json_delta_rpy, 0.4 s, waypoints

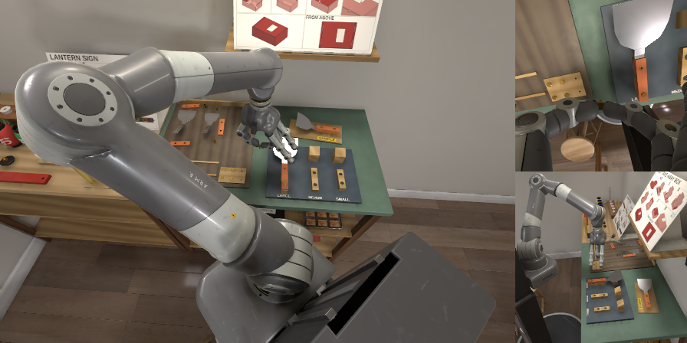R 384 -221 172, 0 0 -100, -85 -53 0, 4, tips 0 -15 158, 30 111 168, 0 12 160, -30 116 164. Base. Head -40 56. Camera -5 111 770, 43 -36 -83, -64 -77 0

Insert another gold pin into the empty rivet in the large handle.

{"arm": {"position": {"x": -58.1, "y": -62.3, "z": -26.7}, "rotation": {"roll": -0.2, "pitch": 0.1, "yaw": 8.5}, "grip": 0.00, "thumb": {"thumb_x": 0.0, "thumb_y": 1.3, "thumb_z": -0.9}, "index": {"index_x": 0.0, "index_y": -0.1, "index_z": 0.1}, "middle": {"middle_x": 0.0, "middle_y": -2.9, "middle_z": -1.3}, "ring": {"ring_x": 0.0, "ring_y": 0.4, "ring_z": -0.1}}}
